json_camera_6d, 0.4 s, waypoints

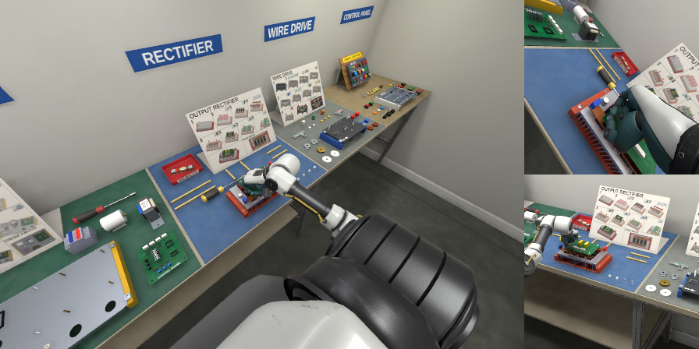R -38 76 761, -7 65 76, -90 -36 22, 1, tips 18 34 106, 19 57 108, 7 44 68, -10 41 61, -21 40 55. Base. Head -40 48. Camera 699, 0 -67 -74
{"arm": {"position": [-0.038, 0.076, 0.761], "rotation": [-0.421, 0.671, -0.610, -0.904, -0.364, 0.223], "gripper": 0.001, "thumb": [0.018, 0.034, 0.106], "index": [0.019, 0.057, 0.108], "middle": [0.007, 0.044, 0.068], "ring": [-0.010, 0.041, 0.061], "little": [-0.021, 0.040, 0.055]}, "base": [0.000, 0.000, 0.000], "head": [-0.696, 0.835]}

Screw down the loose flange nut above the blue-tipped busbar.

{"arm": {"position": [-0.035, 0.077, 0.761], "rotation": [-0.918, 0.293, -0.267, -0.395, -0.736, 0.550], "gripper": 0.000, "thumb": [0.019, 0.041, 0.102], "index": [0.020, 0.049, 0.104], "middle": [0.007, 0.044, 0.066], "ring": [-0.010, 0.042, 0.059], "little": [-0.021, 0.041, 0.054]}, "base": [0.000, 0.000, 0.000], "head": [-0.697, 0.835]}
